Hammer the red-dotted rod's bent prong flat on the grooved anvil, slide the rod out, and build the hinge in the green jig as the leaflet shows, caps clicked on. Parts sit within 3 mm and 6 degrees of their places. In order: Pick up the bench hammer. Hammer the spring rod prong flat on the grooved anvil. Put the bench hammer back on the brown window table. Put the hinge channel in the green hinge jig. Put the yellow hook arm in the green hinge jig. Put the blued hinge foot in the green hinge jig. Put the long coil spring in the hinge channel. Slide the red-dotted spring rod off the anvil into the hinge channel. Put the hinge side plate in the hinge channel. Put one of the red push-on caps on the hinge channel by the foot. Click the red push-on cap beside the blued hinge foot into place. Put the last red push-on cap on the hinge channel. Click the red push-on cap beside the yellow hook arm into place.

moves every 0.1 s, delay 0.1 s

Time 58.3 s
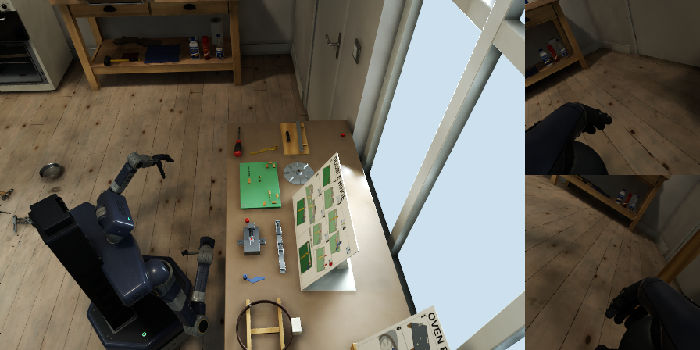C548 R420937512484597520501480598035t515522624i521571625m504572625r487572621l472574609e424924406 L362884612535593503477512403096t515512623i521394624m504394625r487393622l472396602e287895562

R528532469496498500500
R528533468496498500500
R527533468495499500500
R527533469495499500500
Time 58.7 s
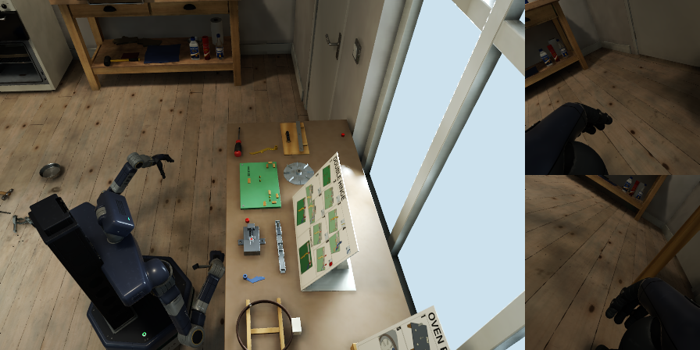C548 R432952498484598514498485599035t515522624i521571625m504572625r487572621l472574609e421920394 L362884612535593503477512403096t515512623i521394624m504394625r487393622l472396602e287895562

R527533469495498500500
R528533469496498499500
R528532469496499499500
R528532469495499500500
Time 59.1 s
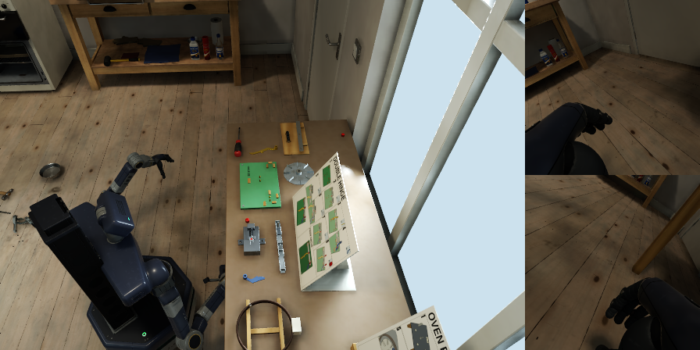C548 R445966484484598507496492600035t515522624i521571625m504572625r487572621l472574609e420916388 L362884612535593503477512403096t515512623i521394624m504394625r487393622l472396602e287895562

R528533469495499500500
R527533470496499499500
R527532470496499499500e509497502
R526531470496498500500
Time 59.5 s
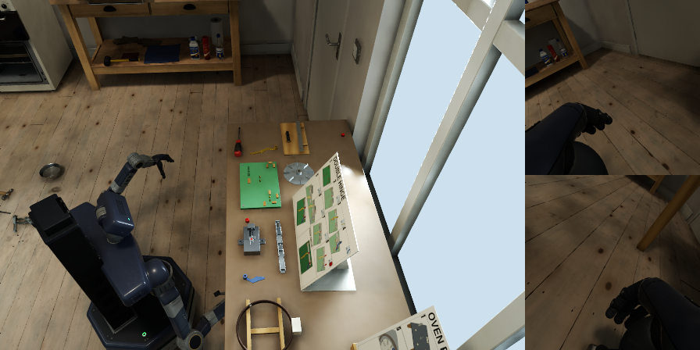C548 R457981470484599501495499600035t515522624i521571625m504572625r487572621l472574609e421916387 L362884612535593503477512403096t515512623i521394624m504394625r487393622l472396602e287895562

R526530472496498500500
R520524477497499499500
R514517483497500499500
R508509491
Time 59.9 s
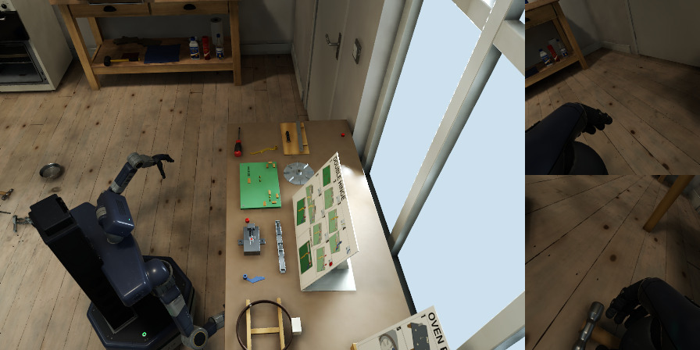C548 R468994458485599494493504600035t515522624i521571625m504572625r487572621l472574609e426915391 L362884612535593503477512403096t515512623i521394624m504394625r487393622l472396602e287895562

hold
hold
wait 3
R500500501
hold
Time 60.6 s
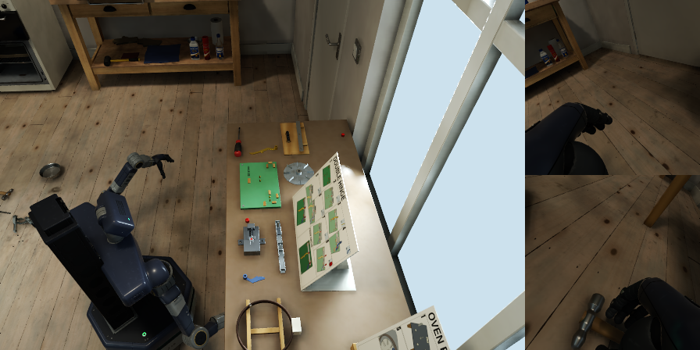C548 R469994458485599494493505600035t515522624i521571625m504572625r487572621l472574609e426915391 L362884612535593503477512403096t515512623i521394624m504394625r487393622l472396602e287895562

hold
hold
R503507505
R506515511500499500500
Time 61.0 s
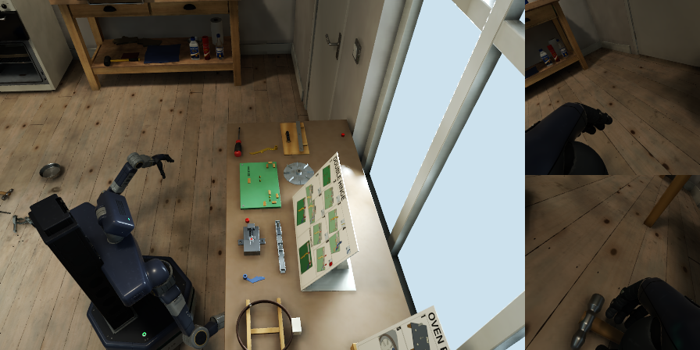C548 R469995458485599494493505600035t515522624i521571625m504572625r487572621l472574609e427915391 L362884612535593503477512403096t515512623i521394624m504394625r487393622l472396602e287895562

R508521515
R508523515
R505522510
R503520505
